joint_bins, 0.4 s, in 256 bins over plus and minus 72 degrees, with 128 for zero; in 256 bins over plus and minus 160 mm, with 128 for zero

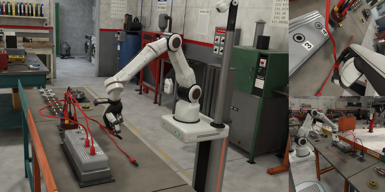R joints -11 25 102 -39 79 80, 554 61 980, -22 33 -92, 2 -94 -34, 5, tips 24 47 154, 26 83 156, 9 63 90, -14 59 80, -31 59 73. Torso joints 595. Base. Camera 1099 1468 1622, -43 -86 -26, -90 43 6

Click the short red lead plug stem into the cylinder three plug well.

118 116 133 103 112 174 0 128 128 128 128 128 128 128 128 128 128 128 128 128 128 128 128 128 128 128
